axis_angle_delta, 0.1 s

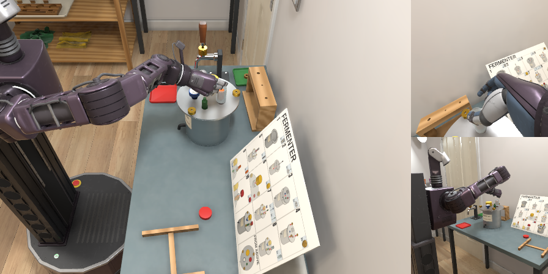R 614 58 1031, 53 62 -57, 76 -65 1, 23, tips 13 15 105, 13 64 105, 6 37 63, -9 34 56, -18 34 49. Base. Camera 557 -760 1722, 1 65 -76, 100 -1 1

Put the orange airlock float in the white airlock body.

position: -0.1 -0.1 0.4; rotation: -0.68 0.69 0.25 0.1; gripper: 2.3; thumb: 0.0 -0.1 0.0; index: 0.0 0.0 0.0; middle: 0.0 0.0 0.0; ring: 0.0 0.0 -0.1; little: 0.0 0.0 0.0
